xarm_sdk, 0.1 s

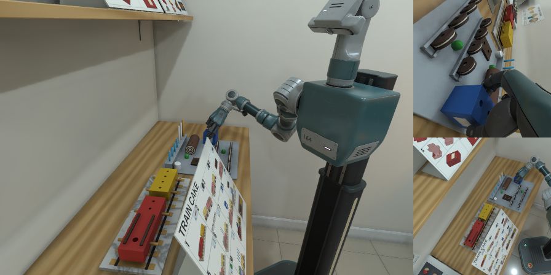R 147 -607 66, 37 -33 -87, 67 75 0, 61, tips 15 9 124, 24 85 125, 6 85 125, -10 40 67, -22 39 60. Base. Camera 707 475 615, -40 -81 -43, -90 43 3
arm.set_servo_cartesian([146.8, -606.9, 65.6, 179.7, 29.8, 138.0])
arm.set_gripper_position(541)
arm.move_thumb(15.1, 8.8, 124.4)
arm.move_index(23.9, 84.5, 125.3)
arm.move_middle(6.0, 85.2, 125.4)
arm.move_ring(-10.0, 40.2, 66.5)
arm.move_little(-21.6, 39.0, 60.0)
base.move(0.0, 0.0, 0.0)

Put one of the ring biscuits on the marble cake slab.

arm.set_servo_cartesian([146.7, -606.9, 65.8, 179.7, 29.8, 138.0])
arm.set_gripper_position(445)
arm.move_thumb(15.2, 14.5, 124.4)
arm.move_index(23.9, 78.2, 125.3)
arm.move_middle(6.0, 78.9, 125.4)
arm.move_ring(-10.1, 40.1, 66.9)
arm.move_little(-21.3, 39.0, 60.1)
base.move(-0.1, 0.1, 0.0)
